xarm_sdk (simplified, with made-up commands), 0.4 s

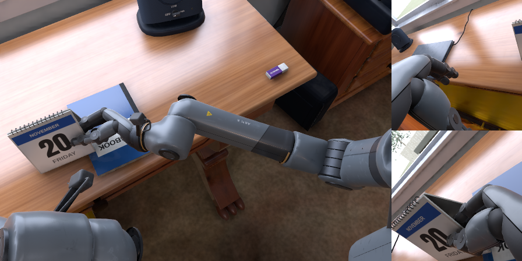R 646 -275 779, 81 55 -22, 49 -83 -27, 0, tips 17 38 124, 24 55 125, 6 55 124, -13 40 66. L 588 -23 926, 0 0 -100, -100 0 0, 96, tips 17 13 122, 29 -106 123, 6 -107 125, -18 -107 121. Camera 340 27 1475, 8 -48 -88, -98 -22 3
right.set_servo_cartesian([645.9, -275.4, 779.1, -129.6, -69.8, -18.1])
right.set_gripper_position(0)
right.move_thumb(16.5, 38.4, 124.0)
right.move_index(24.2, 54.6, 124.8)
right.move_middle(5.6, 54.7, 124.5)
right.move_ring(-13.1, 40.4, 66.5)
left.set_servo_cartesian([588.3, -23.0, 926.5, 180.0, 0.0, -90.0])
left.set_gripper_position(850)
left.move_thumb(17.0, 12.7, 122.0)
left.move_index(29.1, -106.0, 123.5)
left.move_middle(5.6, -106.9, 124.6)
left.move_ring(-18.0, -107.0, 121.0)

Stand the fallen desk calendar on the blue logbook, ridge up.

right.set_servo_cartesian([645.5, -276.1, 785.8, -129.1, -70.0, -18.3])
right.move_thumb(19.5, 61.0, 115.4)
right.move_index(23.2, 46.0, 120.6)
right.move_middle(5.6, 44.4, 120.0)
right.move_ring(-13.2, 40.5, 61.5)
left.set_servo_cartesian([588.1, -22.8, 926.6, 180.0, 0.0, -90.0])
